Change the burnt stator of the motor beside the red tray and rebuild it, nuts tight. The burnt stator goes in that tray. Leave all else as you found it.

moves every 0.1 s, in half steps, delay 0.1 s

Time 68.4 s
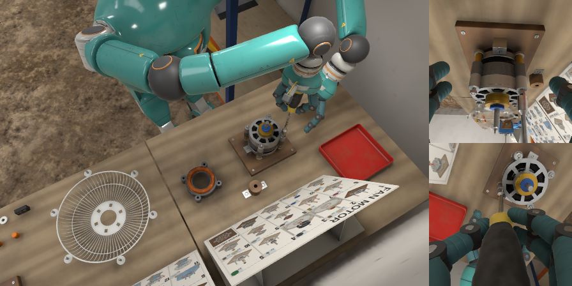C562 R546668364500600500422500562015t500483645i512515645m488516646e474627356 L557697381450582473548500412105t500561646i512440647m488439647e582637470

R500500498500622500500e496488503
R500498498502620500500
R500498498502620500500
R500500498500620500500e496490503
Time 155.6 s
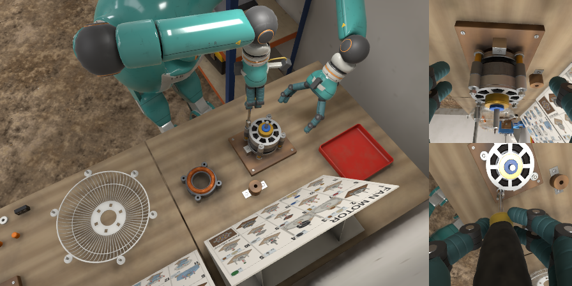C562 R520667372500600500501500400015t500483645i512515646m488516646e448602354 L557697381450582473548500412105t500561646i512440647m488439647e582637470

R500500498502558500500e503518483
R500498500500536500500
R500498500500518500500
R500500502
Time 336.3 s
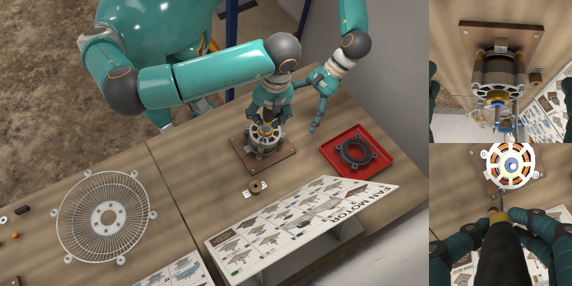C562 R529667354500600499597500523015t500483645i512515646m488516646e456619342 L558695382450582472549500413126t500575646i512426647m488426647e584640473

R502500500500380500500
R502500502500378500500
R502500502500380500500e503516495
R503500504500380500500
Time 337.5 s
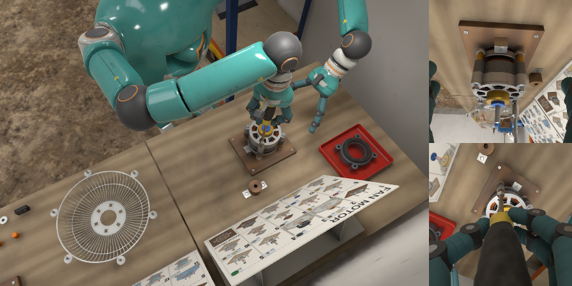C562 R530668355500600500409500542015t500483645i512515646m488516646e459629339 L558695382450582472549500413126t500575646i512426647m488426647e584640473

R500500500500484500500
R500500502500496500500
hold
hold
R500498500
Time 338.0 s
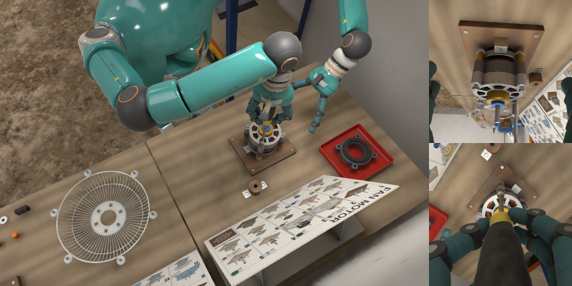C562 R530668356500600500405500532015t500483645i512515646m488516646e460630339 L558695382450582472549500413126t500575646i512426647m488426647e584639473

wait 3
R500504500
R500508500
R500508500
R500506500
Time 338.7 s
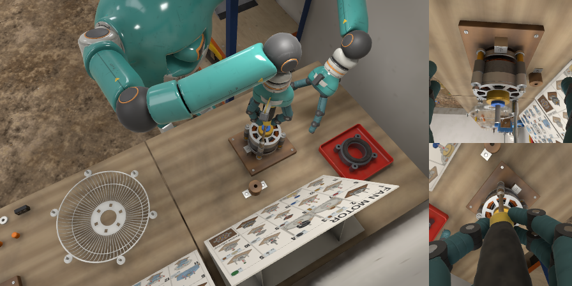C562 R530669356500600500405500532015t500483645i512515646m488516646e460630339 L558695382450582472549500413126t500575646i512426647m488426647e584640473

R500506500
hold
hold
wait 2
R502500500500548500500
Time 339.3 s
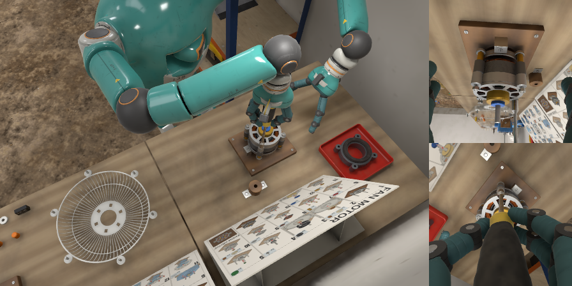C562 R530670356500600500405500532015t500483645i512515646m488516646e459631339 L558695382450582472549500413126t500575646i512426647m488426647e584640473

R502500500500598500500e494486503
R502500498500618500500
R502500498500618500500
R502498498502618500500e492484503
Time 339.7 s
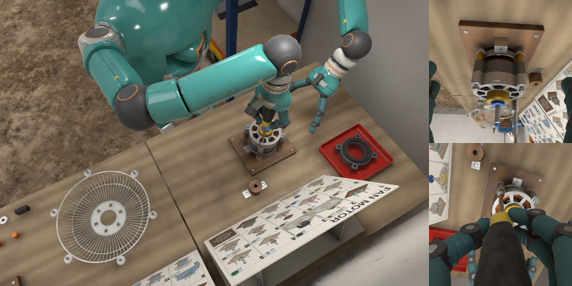C562 R530670355500600500438500578015t500483645i512515646m488516646e459629339 L558695382450582472549500413126t500575646i512426647m488426647e584639473

R500498498502618500500
R499500496500620500500
R500500498500620500500e495482505
R498498498500618500500
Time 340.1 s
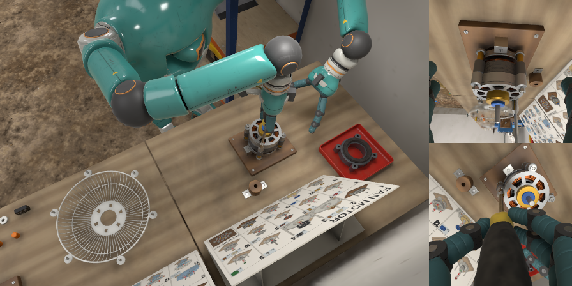C562 R530670355500600500521500598015t500483645i512515646m488516646e458626340 L558695382450582472549500413126t500575646i512426647m488426647e584640473

R498498498500620500500
R498500498502620500500e491484504
R498500498502618498500
R496498501500618500500
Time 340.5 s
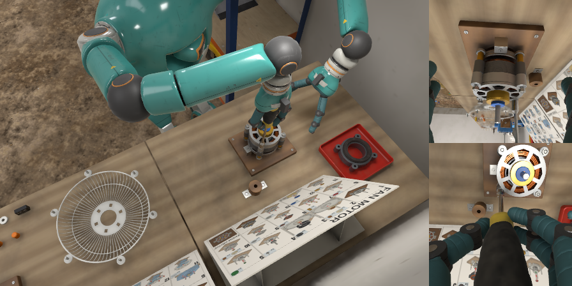C562 R530670354500600500589500545015t500483645i512515646m488516646e457622341 L558695382450582472549500413126t500575646i512426647m488426647e584639473

R496498501500620500500e493480507
R498500500500620500500
R498500500502620500500e494478509
R498498502502620500500
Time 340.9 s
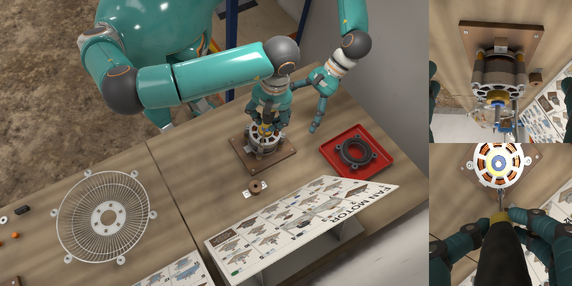C562 R529670354500600500592500460015t500483645i512515646m488516646e455618342 L558695382450582472549500413126t500575646i512426647m488426647e584639473

R498498502500618500500
R498500502500618500500e496476513
R499498504500616500500
R498498502500598500500
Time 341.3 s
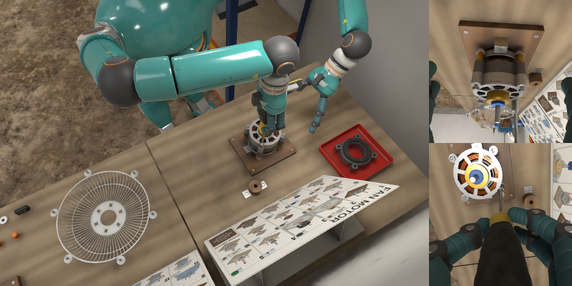C562 R528670355500600500516500401015t500483645i512515646m488516646e454613345 L558695382450582472549500413126t500575646i512426647m488426647e584639473

R500498502500580500500e500484512
R500498502500572500500
R498498502500566500500i500485494m500485494
R498498500500542500500
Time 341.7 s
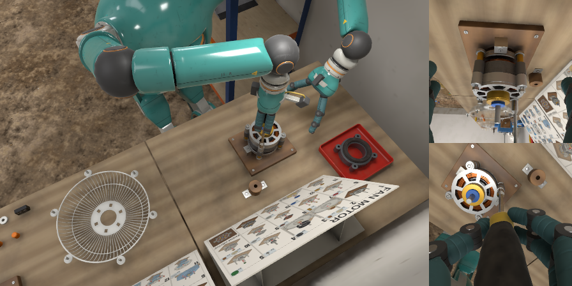C562 R529670355500600500463500407015t500483645i512515646m488516646e454610347 L558695382450582472549500413126t500575646i512426647m488426647e584640473

hold
hold
hold
R500498500500472500500
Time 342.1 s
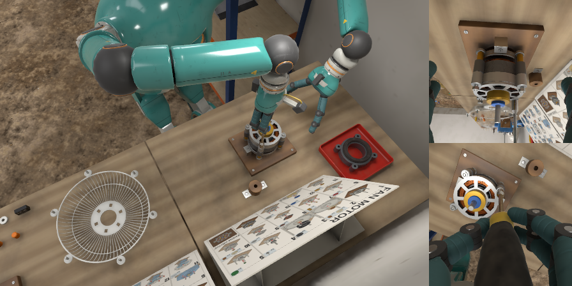C562 R528670355500600500447500415015t500483645i512515646m488516646e454610347 L558695382450582472549500413126t500575646i512426647m488426647e584639473

R500498500500448500500e501506496
R500496500500462500500
R500494500500486500500
R500494500
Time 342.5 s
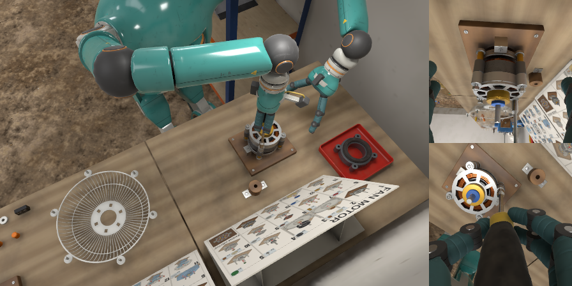C562 R528669355500600500469500405015t500483645i512515646m488516646e454610347 L558695382450582472549500413126t500575646i512426647m488426647e584639473

R500490500
R498480500
R498478502500492500500
R495486507500452500500
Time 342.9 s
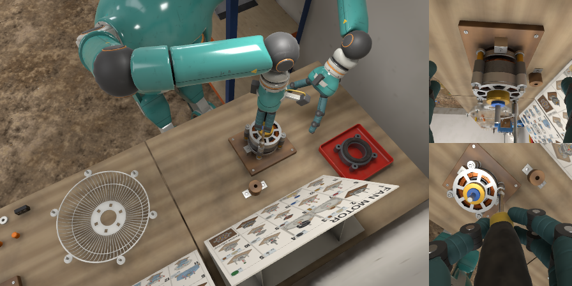C562 R528667355500600500470500405015t500483645i512515646m488516646e454610347 L558695382450582472549500413126t500575646i512426647m488426647e584639473

R492494514500406500500e496510491
R489496516498386500500e494512489
R487496521498382500500e498512490
R485496527500380500500e494512489
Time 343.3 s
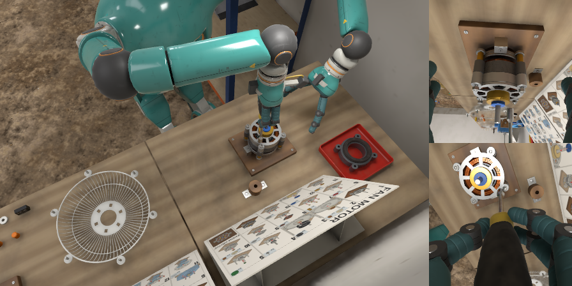C562 R527665358500600500527500404015t500483645i512515646m488516646e453611346 L558695382450582472549500413126t500575646i512426647m488426647e584640473

R482494536500380500500e494510489
R485494539500380500500e501512492
R493494540500382500500e509514496
R503498540498382502500e520518500
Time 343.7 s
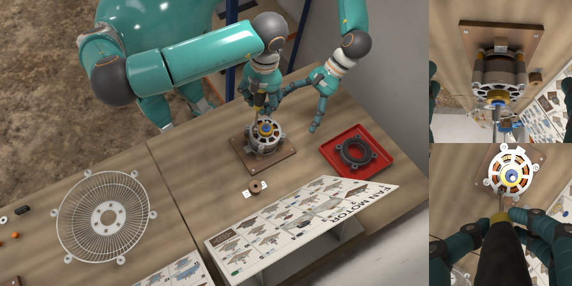C562 R523664365500600500592500460015t500483645i512515646m488516646e452614343 L558695382450582472549500413126t500575646i512426647m488426647e584639473

R511498541498380500500e527516505
R521500539500380500500e534516510
R528502532500382500500e539522511
R536502528500382500500e546524516
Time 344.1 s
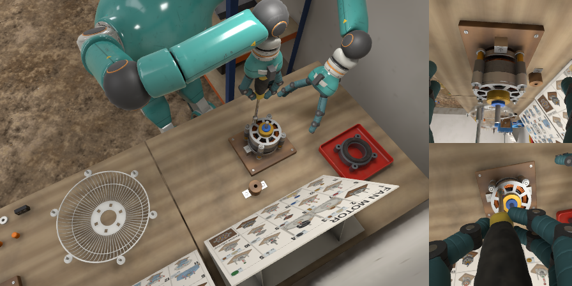C562 R526664373500600500589500546015t500483645i512515646m488516646e458617344 L558695383450582472549500413126t500575646i512426647m488426647e584639473

R539504524500382500500e546522520
R536504520500380500500e540520519
R527504517498380500500e531518517
R521502515500382498500
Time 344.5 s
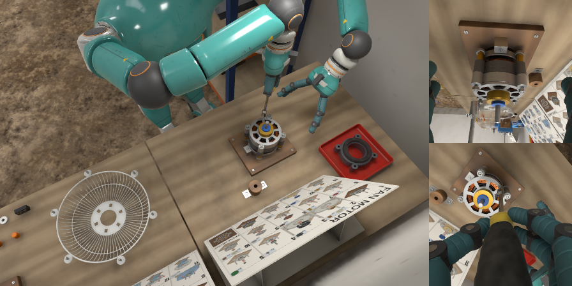C562 R534665379500600500520500598015t500483645i512515646m488516646e467622348 L558695383450582472549500413126t500575646i512426647m488426647e584639473

R519502513500384500500
R511500506498402498500e512504508
R503500504498422498500e497486505
R498498502500446500500
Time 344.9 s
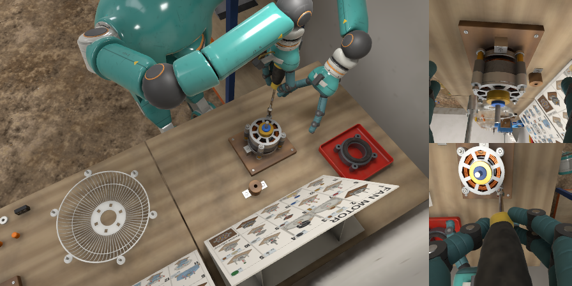C562 R538665381500600500441500581015t500483645i512515646m488516646e472626350 L558695382450582472549500413126t500575646i512426647m488426647e584639473

R498500502500464500500
R500500500500482500500
hold
hold
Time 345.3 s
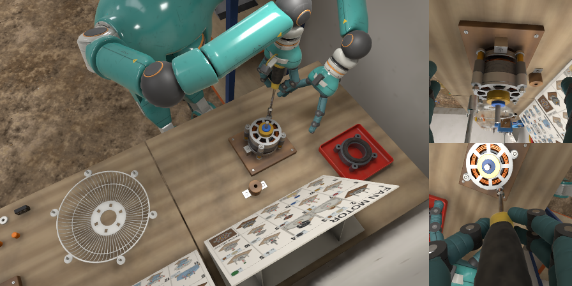C562 R537665382500600500420500560015t500483645i512515646m488516646e472625351 L558695382450582472549500413126t500575646i512426647m488426647e584639473

hold
R500500500
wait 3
R502506500500504500500
R502512500500508500500
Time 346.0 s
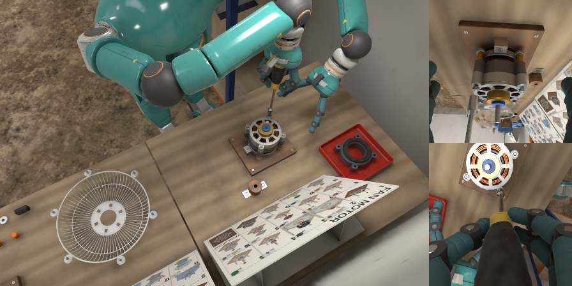C562 R537666381500600500421500561015t500483645i512515646m488516646e472625350 L558695382450582472549500413126t500575646i512426647m488426647e584639473

R502514500500506500500
R502510498
R500508498
R500506500
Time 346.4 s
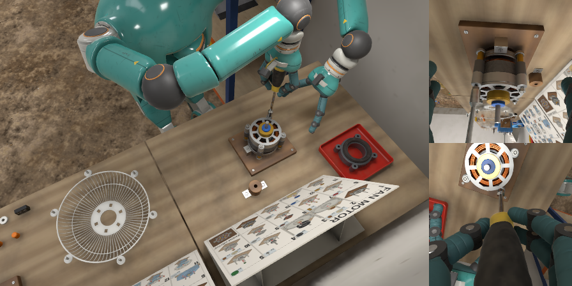C562 R538668381500600500423500563015t500483645i512515646m488516646e472626350 L558695382450582472549500413126t500575646i512426647m488426647e584639473

R500508500
hold
hold
R500508500
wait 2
R500502500
R500496500
hold
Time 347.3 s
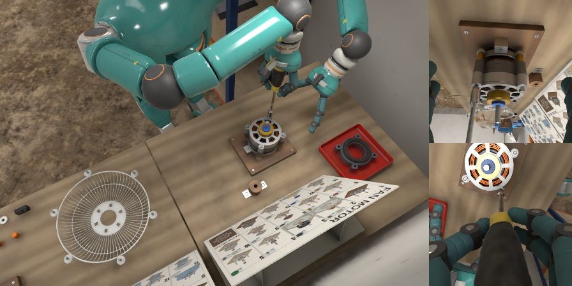C562 R538668381500600500423500563015t500483645i512515646m488516646e472627350 L558695383450582472549500413126t500575646i512426647m488426647e584639473

hold
R498500500
R498502500
R500504500
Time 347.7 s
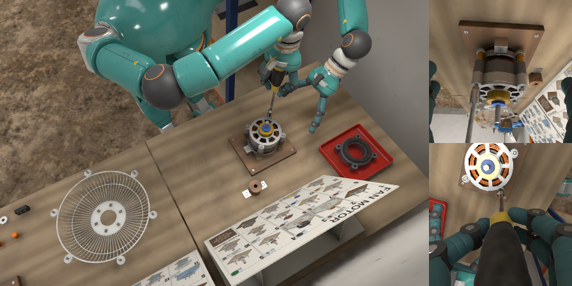C562 R537668381500600500422500563015t500483645i512515646m488516646e472627350 L558695382450582472549500413126t500575646i512426647m488426647e584639473

R500506500
R500506500
hold
hold
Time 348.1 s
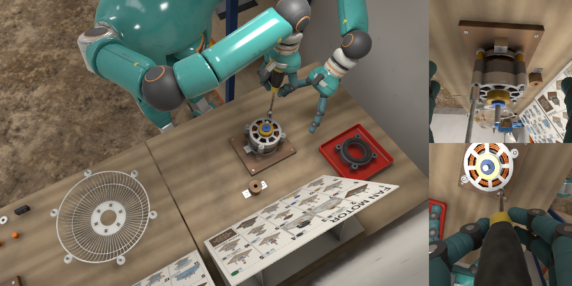C562 R538669381500600500422500563015t500483645i512515646m488516646e472627350 L558695382450582472549500413126t500575646i512426647m488426647e584639473

R500500500
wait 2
R502500498500548500500e494486503
R502500498500598500500
R502498498500618500500
R501498496500618500500e491480504
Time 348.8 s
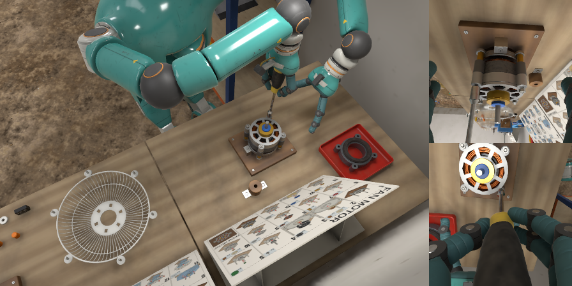C562 R538669381500600500449500586015t500483645i512515646m488516646e471625350 L558695382450582472549500413126t500575646i512426647m488426647e584640473

R499500496500616500500
R499498496500616500500e491478506
R500500498500618500500
R498500498500618500500e491476508
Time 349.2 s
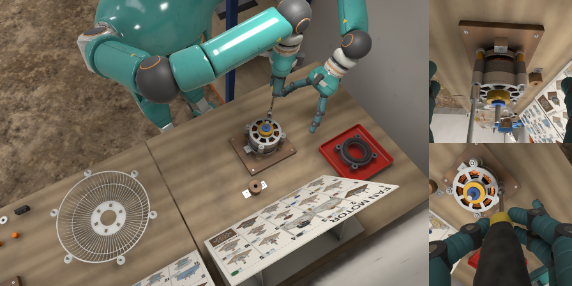C562 R538669380500600500533500594015t500483645i512515646m488516646e470621351 L558695382450582472549500413126t500575646i512426647m488426647e584640473

R498500498500618498500
R498498498500618498500
R498498498502616500500e492476510
R498500498502618500500
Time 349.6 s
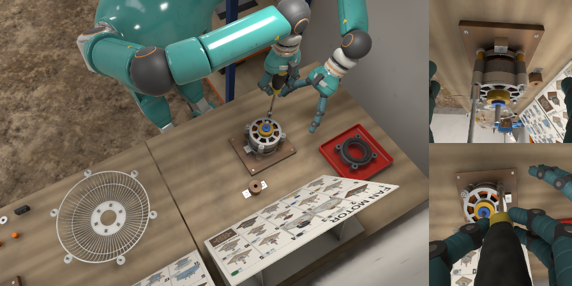C562 R537669380500600500597500524015t500483645i512515646m488516646e468615353 L558695382450582472549500413126t500575646i512426647m488426647e584640473

R496498501500618500500
R496498503500618500500e490474514
R498500502500616498500
R498500502500616498500e493472518
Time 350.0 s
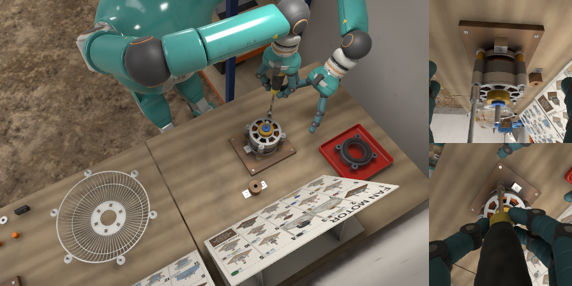C562 R536669380499600500586500450015t500483645i512515646m488516646e466612355 L558695382450582472549500413126t500575646i512426647m488426647e584640473

R498498502502618500500
R501500504502618500500e496472523
R501500504500616500500
R501498504500616500500
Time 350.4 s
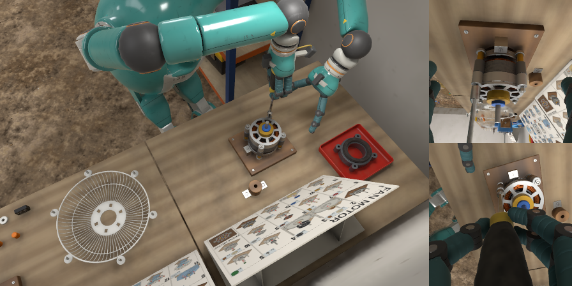C562 R536669381500600500517500401015t500483645i512515646m488516646e465606359 L558695382450582472549500413126t500575646i512426647m488426647e584640473

R501500504500618500500e497474527
R503500504500610500500
R502498502500568498500
R500498500500524498500
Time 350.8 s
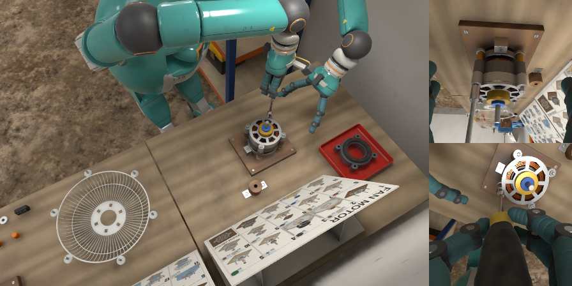C562 R536669381499600500437500422015t500483645i512515646m488516646e464601365 L558695382450582472549500413126t500575646i512426647m488426647e584639473

hold
R500498500500500500500
hold
R498492502
R496484501500492500500e497504492
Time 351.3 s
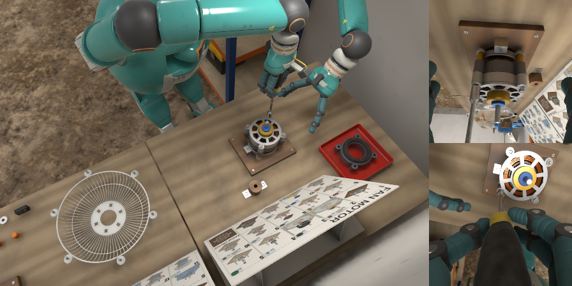C562 R537669381500600500429500430015t500483645i512515646m488516646e464600365 L558695382450582472549500413126t500575646i512426647m488426647e584640473

R496486499500450500500e502530465
R497496496500406500500
R499500494500384500500
R499500496500380500500
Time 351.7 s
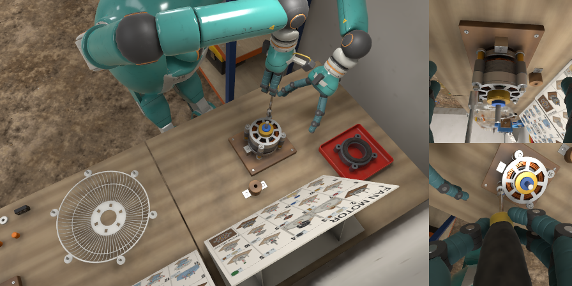C562 R536667381500600500458500409015t500483645i512515646m488516646e464605360 L558695382450582472549500413126t500575646i512426647m488426647e584639473

R502500498500380500500e507526482
R502500498498380500500
R502500498498380500500
R502500498500382500500e508524486
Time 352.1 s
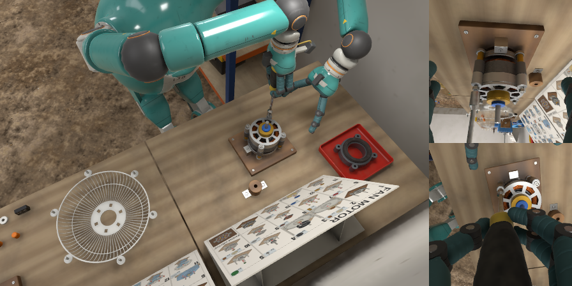C562 R536667381500600500545500411015t500483645i512515646m488516646e466611355 L558695382450582472549500413126t500575646i512426647m488426647e584640473

R502500498500382500500
R504498497500384500500e505512495
R504500499500384500500
R504498501498382500500e505516495
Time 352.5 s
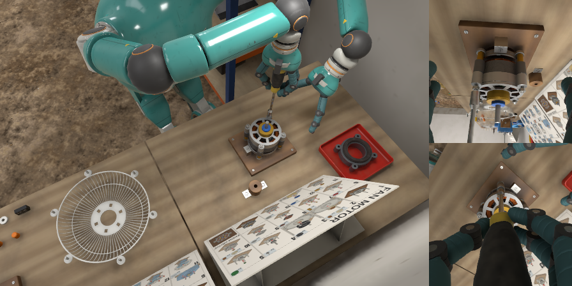C562 R537667380500600500597500478015t500483645i512515646m488516646e467616353 L558695382450582472549500413126t500575646i512426647m488426647e584640473

R502502500498380500500
R502500502500378500500e507518495
R502500502500380500500
R503498504500380500500
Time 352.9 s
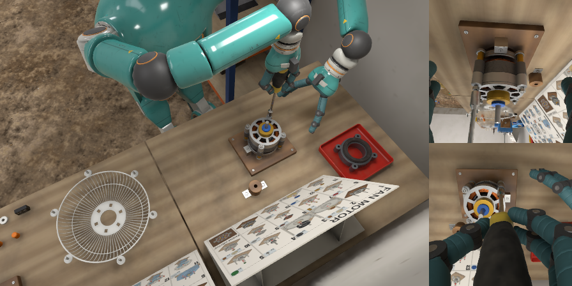C562 R537667380500600500579500562015t500483645i512515646m488516646e469620351 L558695382450582472549500413126t500575646i512426647m488426647e584639473

R503500504498380500500e510518498
R502500502498380500500
R500500502500380500500e506516497
R498500502500380500500
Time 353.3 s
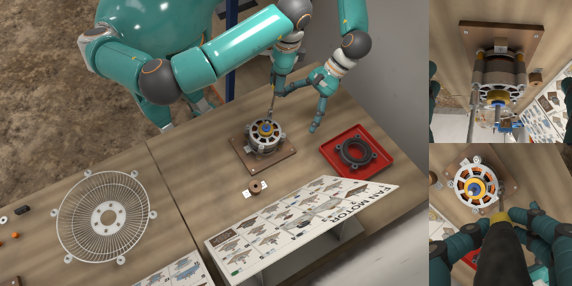C562 R538667381500600500501500600015t500483645i512515646m488516646e471624351 L558695382450582472549500413126t500575646i512426647m488426647e584639473

R498500502500378500500e503516495
R499500504500382500500e502504500
R499498504500398500500e496494501
R498500502500418500500
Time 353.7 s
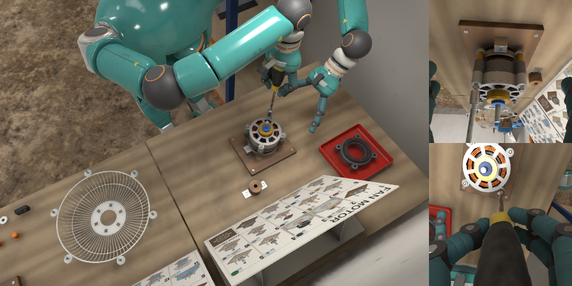C562 R538667381500600500423500564015t500483645i512515646m488516646e472627350 L558695382450582472549500413126t500575646i512426647m488426647e584639473

R498498500500444498500
R498500500500464498500e498498498
R500500500500482500500
R500498500500494500500
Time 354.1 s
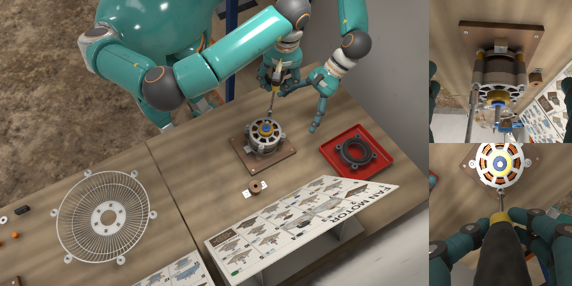C562 R537667381500600500403500523015t500483645i512515646m488516646e472627350 L558695382450582472549500413126t500575646i512426647m488426647e584640473

hold
hold
R500500500
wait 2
R500504500
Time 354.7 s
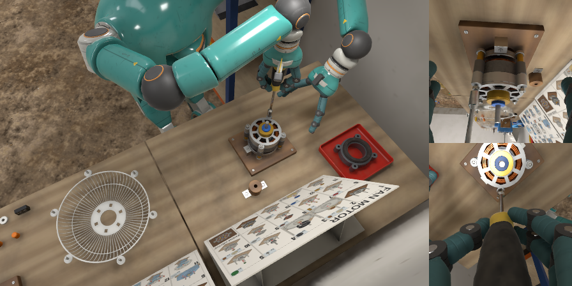C562 R537667382500600500402500520015t500483645i512515646m488516646e472627350 L558695382450582472549500413126t500575646i512426647m488426647e584640473

R500508500
R500510500
R500508500
hold
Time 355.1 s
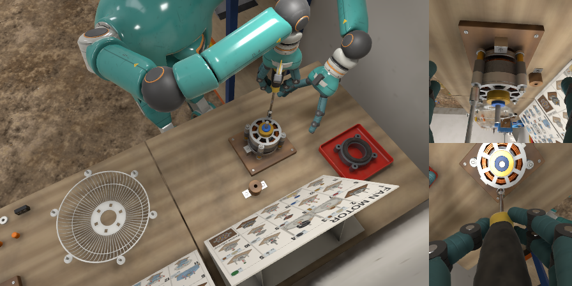C562 R537669382500600500402500520015t500483645i512515646m488516646e472627349 L558695382450582472549500413126t500575646i512426647m488426647e584640473

R500502500
hold
hold
hold
R502500500500548500500
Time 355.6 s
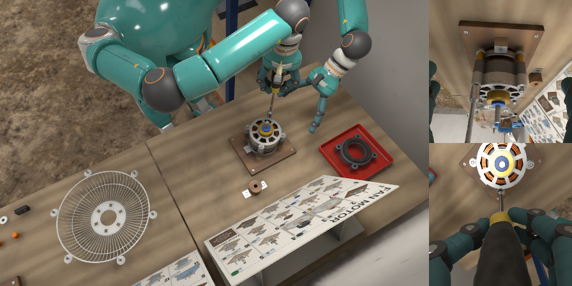C562 R537669381500600500402500520015t500483645i512515646m488516646e472628349 L558695382450582472549500413126t500575646i512426647m488426647e584640473

R502500498500598500500
R502498498500616500500e495480505
R502498498500618500500
R502498498502618500500e493478505
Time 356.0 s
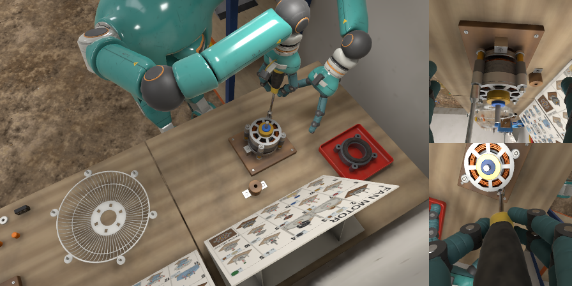C562 R537669381500600500428500570015t500483645i512515646m488516646e471626350 L558695382450582472549500413126t500575646i512426647m488426647e584640473

R499500496502618500500
R499500496500620500500e491478506
R500500498500618500500
R498500498500618500500
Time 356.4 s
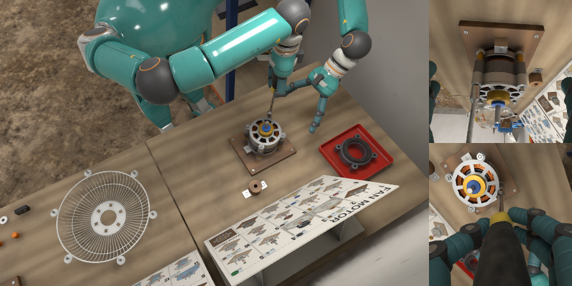C562 R538669381500600500509500600015t500483645i512515646m488516646e470622351 L558695382450582472549500413126t500575646i512426647m488426647e584640473

R498500498500620500500e491476508
R498500498502618500500
R498500498502618500500e489476508
R498498498500618500500
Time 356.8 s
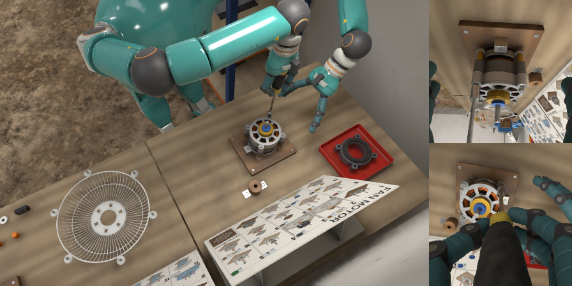C562 R537669380500600500582500557015t500483645i512515646m488516646e468617352 L558695382450582472549500413126t500575646i512426647m488426647e584639473

R496498501500618500500e494474513
R496500503500618500500
R496498503500620500500e491472516
R498500502502618500500
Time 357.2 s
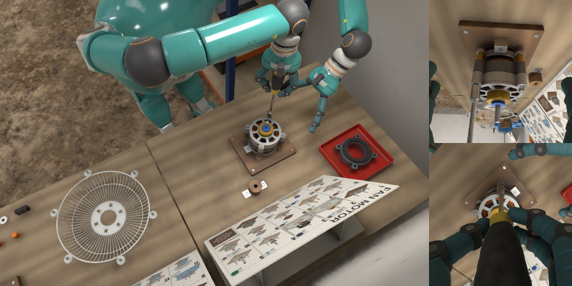C562 R536669380500600500592500462015t500483645i512515646m488516646e466611355 L558695383450582472549500413126t500575646i512426647m488426647e584639473

R498500502502618500500e493472519
R498500502500618500500
R499500504500618500500
R501498504500618500500e496474525
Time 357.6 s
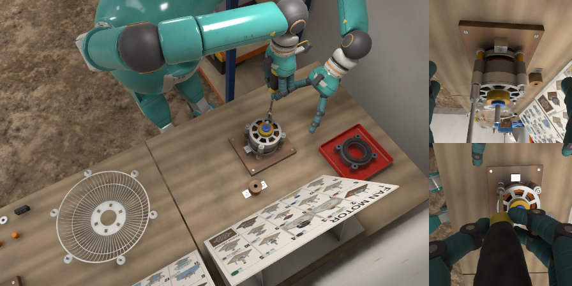C562 R536669381500600500539500408015t500483645i512515646m488516646e465606359 L558695382450582472549500413126t500575646i512426647m488426647e584640473

R501498504500620500500
R503500504502618500500e497472531
R500498502502610500500
R500490502500570500500
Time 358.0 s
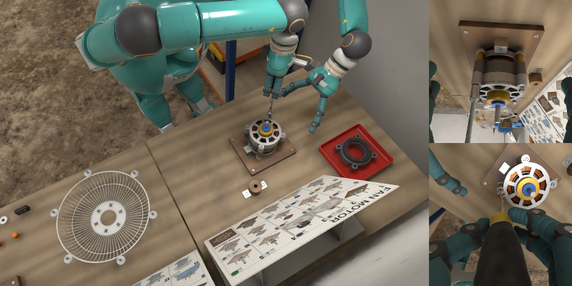C562 R536670381500600500454500411015t500483645i512515646m488516646e464601364 L558695382450582472549500413126t500575646i512426647m488426647e584639473

R500484502500516500500e499502496
R498488500500454500500e506540456
R497496496500406500500e510558441
R499500492500384500500
